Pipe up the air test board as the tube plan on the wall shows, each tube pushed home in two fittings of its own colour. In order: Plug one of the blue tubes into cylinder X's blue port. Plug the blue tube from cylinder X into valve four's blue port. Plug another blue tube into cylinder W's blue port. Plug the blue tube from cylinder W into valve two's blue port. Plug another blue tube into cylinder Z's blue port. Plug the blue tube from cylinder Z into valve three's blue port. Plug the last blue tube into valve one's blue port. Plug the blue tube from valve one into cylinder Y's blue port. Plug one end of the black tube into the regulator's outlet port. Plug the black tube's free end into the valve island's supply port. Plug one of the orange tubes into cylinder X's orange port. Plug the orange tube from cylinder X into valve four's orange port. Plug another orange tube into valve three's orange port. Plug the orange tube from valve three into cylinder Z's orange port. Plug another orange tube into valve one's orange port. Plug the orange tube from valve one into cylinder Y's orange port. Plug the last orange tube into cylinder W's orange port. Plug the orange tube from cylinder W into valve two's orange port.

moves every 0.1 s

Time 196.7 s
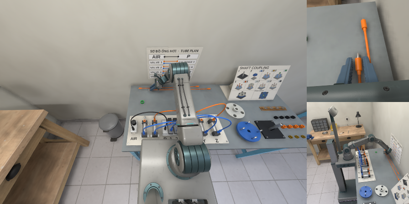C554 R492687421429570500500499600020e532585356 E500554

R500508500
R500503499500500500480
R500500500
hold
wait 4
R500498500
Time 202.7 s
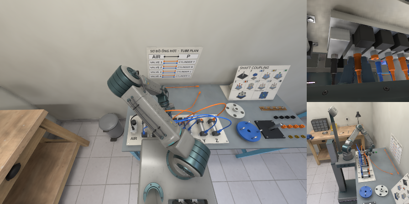C554 R531672326532569435590499543012e474566319 E500554

R500501500
R500500500
R500499501
hold
hold
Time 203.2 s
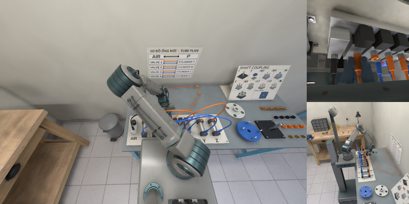C554 R531672326531570436590499543012e474565318 E500554

R500499501500500500512
hold
hold
hold
R499499503
R496497508
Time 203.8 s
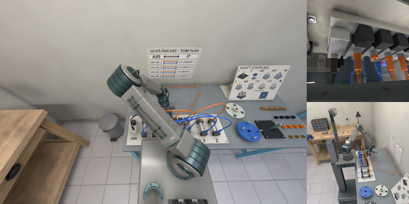C554 R530671326531570436590499543024e474565318 E500554

R492490517
R487481527
R484468535504500502503
R485453537509500504500
R498449538516500508500
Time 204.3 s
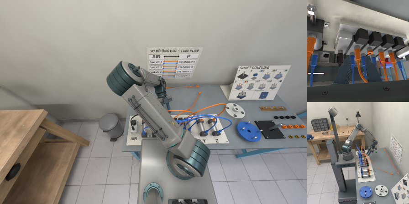C554 R524659340530575440590499543027e477558315 E500554

R518458543524500512500
R539475547528502514505
R553490547528504514500
R559499545527510512500
R561503545527517509500
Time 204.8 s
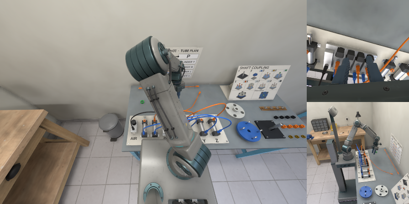C554 R542647362508597478593500537032e499540314 E500554

R563503545528523507505
R563503545529526506500
R563503545529528504500e542498517
R563503545529528501500e538501516
R563503546530528497504e537503515
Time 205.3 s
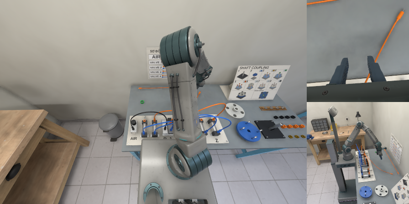C554 R573649385501597525600501494037e520539323 E500554

R564503546530528494500
R559504540526526493503e542504510
R547506531520522493500e529509512
R537508525516519493500e500522523
R532512523514517493500e474540538
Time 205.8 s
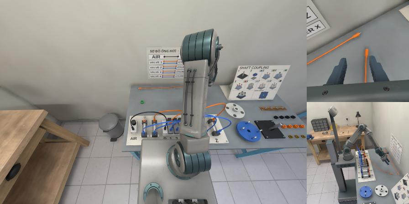C554 R600650402527579555589501454044e534543330 E500554

R531528525511513494500e470559549
R530546525507509495500
R521556517504505497500
R509554508
R500540502
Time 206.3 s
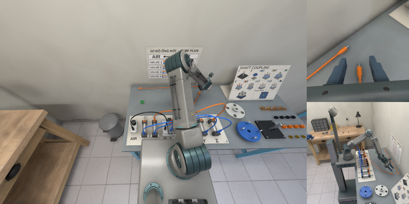C554 R612670411541571558581501442044e527571350 E500554

R498527500
R499513500
hold
hold
hold
R500507500500500500478
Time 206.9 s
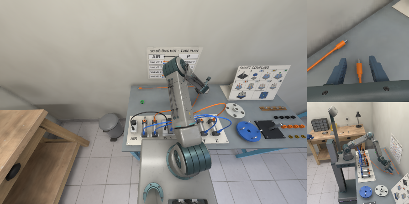C554 R612677411541570558581501442044e526578353 E500554

R500513500
R500522500
R500524500500501500500
R500523499
R500516500
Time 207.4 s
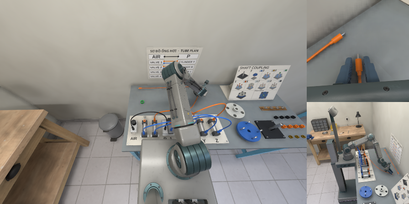C554 R612687411541570558581500441022e525587356 E500554

R500508500
R500503500500500500478
hold
R500500500
hold
hold
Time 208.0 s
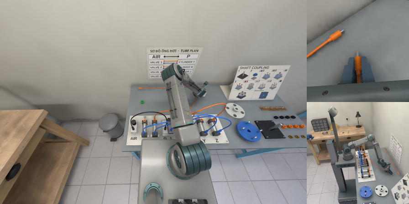C554 R612689411542570558581501441012e525589357 E500554

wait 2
R500498500
R500495500
R500490500e498493498
R500485499
R500474499498496501500
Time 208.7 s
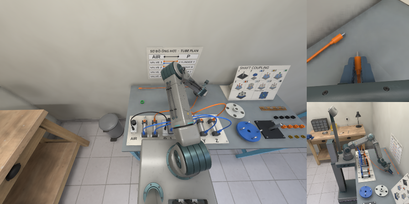C554 R612685411541570558581500441012e525586356 E500554

R500465499496491502500
R500464497493484504500
R498469495489478506500e540455481
R496475494486474506500e537465482
R495479492484473505500e528478487
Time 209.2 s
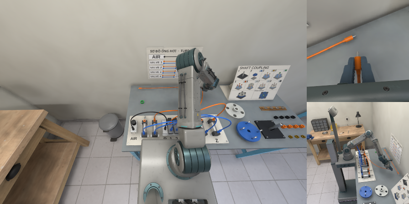C554 R611670410520580556594500467012e539565348 E500554

R494483489483473504500e517490493
R493484485481475503500e506497498
R490486477478480502500e494501501
R488487471475488500500
R487491466473501500500
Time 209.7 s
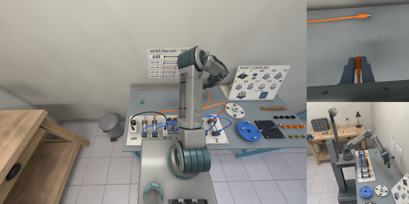C554 R606661400499597525600500504012e540563347 E500554

R487495464474512500500
R486499463475519502500
R485501462476521503500
R485502460476520504500
R483503457475516506500e493520509
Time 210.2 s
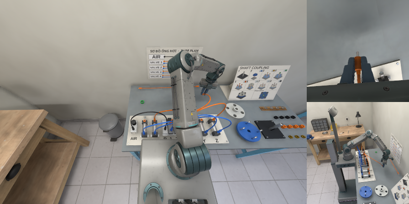C554 R599661380495599484596500473012e531569350 E500554

R482502455474505507500
R481502454473494507500
R483502454473486506500
R485504454474484505500
R488506450476482504500
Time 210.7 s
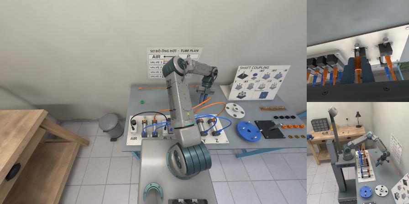C554 R592661360492583446599499484012e526577353 E500554

R491507446480483503500
R494507447487488501500
R498507452
R500506465
R500504478e495499499
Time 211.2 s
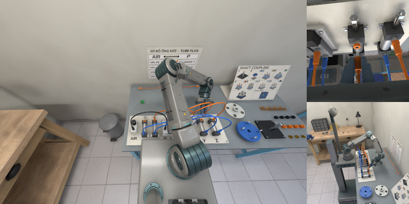C554 R589665335500571430600500501012e517579352 E500554

R500502491
R500501497
hold
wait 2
R500502499500499501500
R500505498
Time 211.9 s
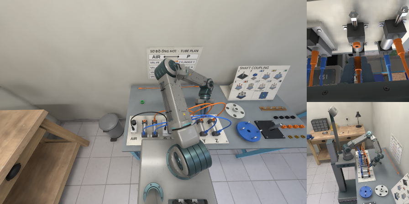C554 R589666334500571430600500501012e516580352 E500554

R500507497500500501500
R500506498
R500505499
R500505500
R500506500
